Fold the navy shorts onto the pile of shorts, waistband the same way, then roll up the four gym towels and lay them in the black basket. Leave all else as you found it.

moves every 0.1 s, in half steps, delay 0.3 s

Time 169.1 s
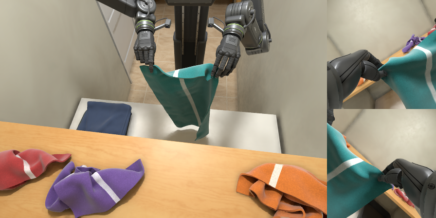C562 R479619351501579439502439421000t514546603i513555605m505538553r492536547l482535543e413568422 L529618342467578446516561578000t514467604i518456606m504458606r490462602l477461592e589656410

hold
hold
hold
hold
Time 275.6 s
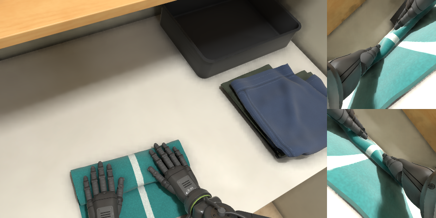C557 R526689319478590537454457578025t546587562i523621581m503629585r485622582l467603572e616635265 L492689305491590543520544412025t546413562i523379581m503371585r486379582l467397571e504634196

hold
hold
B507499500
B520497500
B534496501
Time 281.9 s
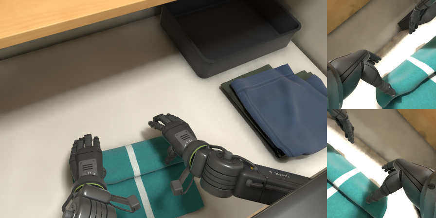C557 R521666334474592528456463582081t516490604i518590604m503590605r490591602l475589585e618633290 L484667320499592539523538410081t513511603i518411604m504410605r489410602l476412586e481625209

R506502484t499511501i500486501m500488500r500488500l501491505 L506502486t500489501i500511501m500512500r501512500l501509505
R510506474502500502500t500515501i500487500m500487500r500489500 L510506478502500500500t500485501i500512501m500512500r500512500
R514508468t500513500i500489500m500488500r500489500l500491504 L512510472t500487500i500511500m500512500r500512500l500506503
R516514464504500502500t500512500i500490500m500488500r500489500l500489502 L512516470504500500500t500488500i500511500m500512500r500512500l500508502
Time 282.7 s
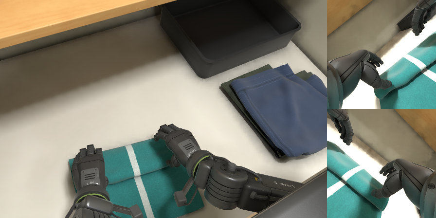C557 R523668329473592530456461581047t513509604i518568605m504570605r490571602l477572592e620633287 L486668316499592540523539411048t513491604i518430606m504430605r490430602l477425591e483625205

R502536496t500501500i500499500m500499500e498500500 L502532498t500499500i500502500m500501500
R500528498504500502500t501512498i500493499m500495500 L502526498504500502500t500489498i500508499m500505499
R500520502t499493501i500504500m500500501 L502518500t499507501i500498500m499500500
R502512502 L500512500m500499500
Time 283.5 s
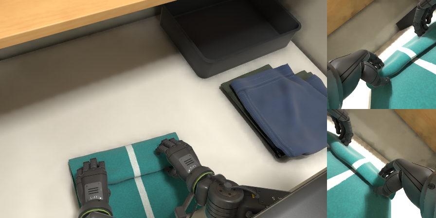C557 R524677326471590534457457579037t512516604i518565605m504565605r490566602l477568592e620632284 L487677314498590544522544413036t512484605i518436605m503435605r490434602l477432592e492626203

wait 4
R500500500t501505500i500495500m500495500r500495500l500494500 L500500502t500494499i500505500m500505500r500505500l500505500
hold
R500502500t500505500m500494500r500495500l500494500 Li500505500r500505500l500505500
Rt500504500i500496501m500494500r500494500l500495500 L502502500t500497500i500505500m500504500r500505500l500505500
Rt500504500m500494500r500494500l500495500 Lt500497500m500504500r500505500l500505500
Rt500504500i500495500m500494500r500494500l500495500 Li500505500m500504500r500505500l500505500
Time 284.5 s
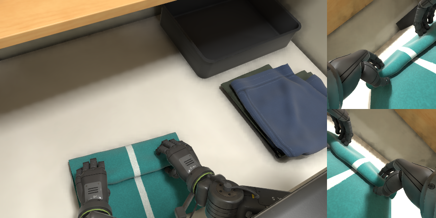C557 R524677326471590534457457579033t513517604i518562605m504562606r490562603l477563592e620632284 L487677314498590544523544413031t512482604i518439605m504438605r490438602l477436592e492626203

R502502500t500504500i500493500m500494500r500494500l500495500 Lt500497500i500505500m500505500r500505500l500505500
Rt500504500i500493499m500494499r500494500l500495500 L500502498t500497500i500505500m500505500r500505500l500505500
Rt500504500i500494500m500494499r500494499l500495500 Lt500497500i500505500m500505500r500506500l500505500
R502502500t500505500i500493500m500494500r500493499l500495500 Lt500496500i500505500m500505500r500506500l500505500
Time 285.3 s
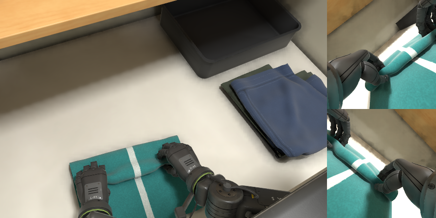C557 R524677326471590534457457579014t513525605i518552606m504550606r490549602l476551592e620632284 L487677314498590544522544413016t513477604i518448606m504447606r490449603l476448592e492626203

Rt500503499i500490497m500497498r500493499l501495500 Lt500497499m500506499r500507499l500505500
Rt501512497i499491497m500494497r500494499l501495500 Li500508498m500506499r500507499l500505500
Rt503529488i498484493m501490495 Lt500497499i500504499m500506499r500507499l500505500
R500500500t505543477i497477488m501486493l500498500 L500498502m500506499
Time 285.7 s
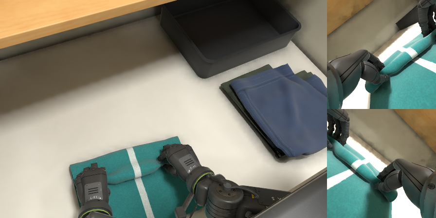C557 R524677326471590534457456579009t512525606i518547607m503547607r489545603l476545592e620632284 L487677314498590544522544413012t512477605i518453606m504451606r489454603l477454592e492626203

R500490502496500498500t507546472i498473486m501484492 L500490502496500498500m500507499r501503499
R500478506492500496500r502492496 L498478506492500498500m500507499
R498464512488500494500 L496462512486500496500t501481495i499509497m500505497r502505498e442492511
R494454518486500492500t507545471i497474485 L494452518484500496500t503465487i498518492m501509494r501506497e428490521
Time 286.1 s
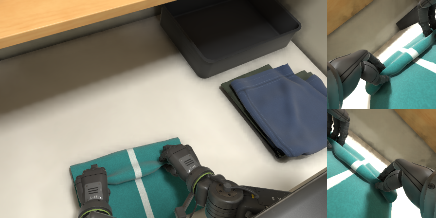C557 R524677326471590534457456579005t512527605i516545606m504546606r489541603l477540592e620632284 L487677314498590544522544413012t513479605i518455606m504455606r488458604l476460592e492626203

R490448524482500490500m502483491 L492448524480500496500t506454475i497525486m501513491r501507497e422490533
R488448528482498488500 L490448528480502494500t507455474i497525486e426490543
R486452534480498488500 L488452534478502494500m500514492r502506497
R484456540480496488500 L486458540478504494500t507455473i497525485
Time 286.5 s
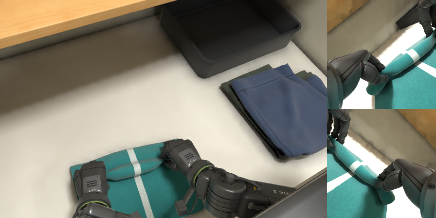C557 R524673328474592529456462581004t512528605i518543606m503546607r490537601l477540592e620633285 L486673315499592539523538410007t512477605i518457606m504457606r489461603l477461592e485625205

R482464546480498488500m503484491 L482464546476502496500m501515492
R480472548478498488500 L481472550476502496500
R479480552478498488500t507546471 L479478552474502494500
R479486554478496488500 L479486554474504494500t507454473
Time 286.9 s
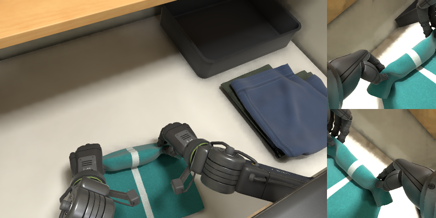C557 R522665333480596519453474584003t512528605i518543606m502545607r490536601l477540592e616634291 L484665320502596528523527407005t512475605i518458605m504457606r489462603l477461592e474624212

R479492556478496486500 L479492556474504494500
R477498556476498486500 L479500556474504494500
R477506554476498486500e447492559 L479506556474502494500
R479514552478498488500e453488562 L479514552474502494500i496524485
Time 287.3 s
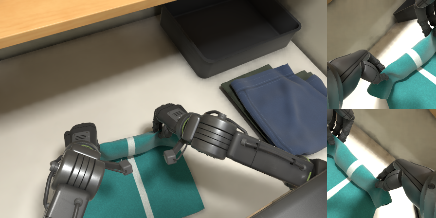C557 R518662340486599507451487586003t513528605i518543606m502545607r490536601l477540592e609635300 L481662328506599514523513403005t512476605i518459605m503458606r489462603l477461592e467624226

R479520550478498488500e461482570 L481520552476502496500
R482526548480498488500e465478568 L482526548476502496500
R486532544482498490500e469478560 L486532542480502496500i496524486
R488538538484498492500e475478554 L486536536482502496500t507453472
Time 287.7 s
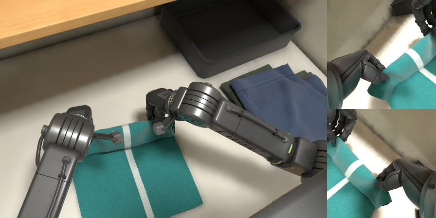C557 R515663349494600494449502586003t513527605i518542606m502544606r490535600l477540592e601634309 L478663337509600500521498402005t512476605i518459605m503459606r489462602l477461592e465624240

R490540530488498494500e482480546 L490538528486500498500m502514492
R492536522490500494500e484484536 L492536522490500498500t507452472i496523486
R496528516e484488522 L494530516492500500500
R498520510496500496500 L498520510t507451472m502514493
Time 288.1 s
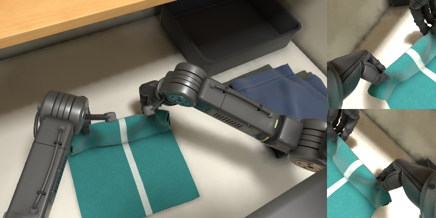C557 R512668356500599483449515585003t513527606i518542606m503544606r490535600l477540592e596630319 L475668344512598487520485403005t512477605i518461605m503459605r489462602l477461592e465623252

L498510506
hold
R502500500 L500500498500500500500t507451471m502514492
hold
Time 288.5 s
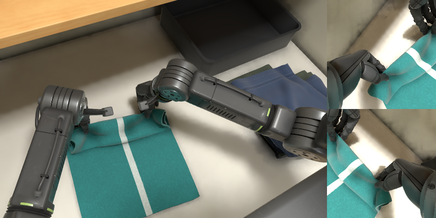C557 R511673359503598478449520584003t513527606i518542605m503544606r490535600l477540592e593628323 L474673347513598482519480404005t512477605i518461604m503460605r489462602l477461592e467622257

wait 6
R500494504504500504500t506544473i497477487m502487493r501500500l500501500 L500494502506500502500t507453474i497521488m502512493r501503498l500498500
R498488508512500508500t503528487i499492496m501499497r499511503l498507501 L498488506514498504500t503468487i499504498m500499498r500493500l498492501
R500476506522502514500t500500498i500514501m501512500r498525504l498521502 L498476504526498506500t501496498i500483502m500479502r500477501l498479502
R504466496530504518500t500484499i500524501m501522500r499532502l500526500 L500466496534496508500t500511499i500474501m500477501r499476501l500474500
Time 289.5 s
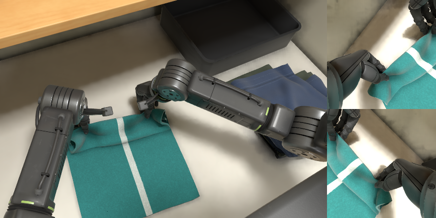C557 R511674359504598478449521583003t513527606i518542605m503544606r490535600l477540592e593628324 L474674347513598482519480404005t512477606i518461605m503460606r489462602l477461592e467622258

R510462478534504520500t500480499i499523498m501518499r500522499 L508462478538496508500t500517499i500476498m501477498r501477499
R516464462534504520500t500482500i498517498m500514499r501510498l502509499 L516464462538496508500i500483498m501488498r501488499l502491499
R521474450536504522500t500493500i499506499m500505500r500503499l501505499 L521474450540496508500t500507500i500494499m501495499l501495499
R523484448536504522500t500499500i500501500m500502500 L523484448542496508500t500501500
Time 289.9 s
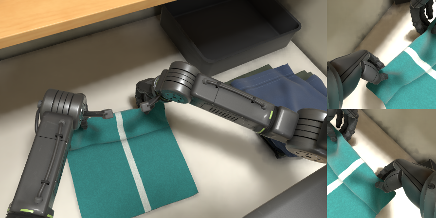C557 R510671361498599487449510585016t513526604i519554607m503555606r489557604l475558594e596629322 L473671348510599493521491403018t513475604i518446607m502443607r489444603l475442594e467623253

R520492452536502522500i500498500r500501500 L520492452540498508500i500502500m500501500
R516498458532502520500t500501500 L518498458536498508500
R512502466526502516500t500501500i500499500 L514502468530498508500
R510504474520502512500 L512504476522498506500
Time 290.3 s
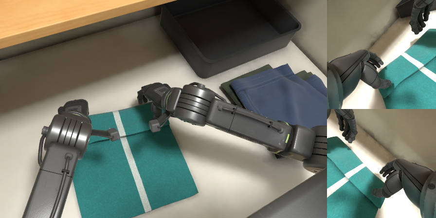C557 R513666355486599507451487586046t513510604i517569605m503568605r489568602l477569592e604632314 L475666343505599515523513404046t512490604i518431605m504432605r490432602l477431592e468626239

L508502484514500504500
hold
hold
hold
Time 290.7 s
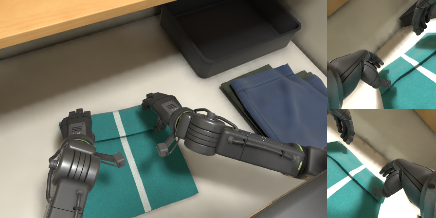C557 R515666350477595523454469583044t513511604i517568605m503568605r489568602l477569592e610633306 L477666338501595532523531408044t512489604i518432605m503432605r490432602l477430592e473628227

hold
R500504502t500501500r500496500l500497500 L500504504t500498500r500504500l500503500
R498512506498500500500t500512499i500494500m500497500 L498512508498500498500t501488499i500506500m500503500
R496520510498500498500t500502500i500498500m500498500r500498500l500499500 L496520514496500498500t500498500i500502500m500502500r500502500l500501500
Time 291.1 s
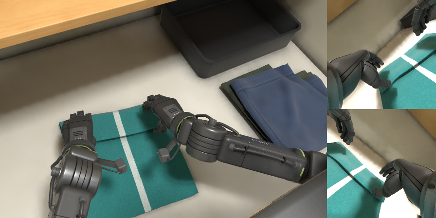C557 R515666349476594525455466583044t513511604i517568605m503568605r489568602l477569592e611633304 L478666337500594535523534409044t512489604i518432605m503432605r490432602l477430592e475628226

R496528512496500498500t500509499i500495500m500497500r500499500l500499500 L494528516t501490499i500506500m500504500r500501500l500501500
R498534510t500497500i500500501e492500512 L496532514t500503501i500500501m500502500
R500538506i500500501 L498536508m500501500
R500536502502500500500i500501500 L500536502
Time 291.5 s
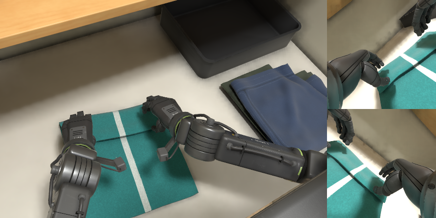C557 R514669350476594524455467583036t513517604i517564605m504566605r489565602l477567592e610633305 L477669338501594534523533408036t513483604i518436605m503434605r490435602l477433592e474628227

R500532500504500502500 L500532500504498502500
R502524500 L500526500
R502518500 L500520498
R502510500 L502512498502500500500
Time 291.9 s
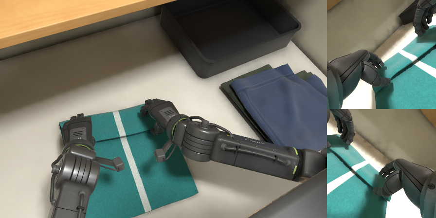C557 R514675352477594524454468583037t513515604i517564606m504565605r489565602l477566592e609634306 L477674340501594533523532408037t513485605i518436606m504436605r490435602l477434592e475629230

hold
hold
hold
Rt500502500i500497500m500498500r500497500l500497500 Lt500496500i500504500m500503500r500503500l500502500
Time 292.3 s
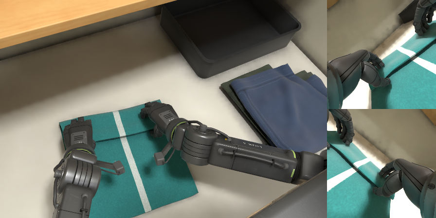C557 R514678352476594525455467583037t513514604i517564605m504565605r489565602l477566592e609634305 L476678340501594535523534409037t513485605i518436606m504436605r490435602l477434592e478630230

R502500498t500504500i500495500m500495500r500495500l500495500 Lt500494500i500507500m500505500r500505500l500505500
Ri500495500r500495500 L502500500i500507500m500505500r500505500
R502502498t500504500i500495500m500495500r500495500l500495500 L502502500t500494499i500507499m500505500r500505500l500505500
Ri500495500m500495500r500495500l500495500 Lt500494500i500507500m500505500r500505500l500505500
R500502498t500503500i500495500m500495500r500495500l500495500 L502502498i500506500m500505500r500505500l500505500
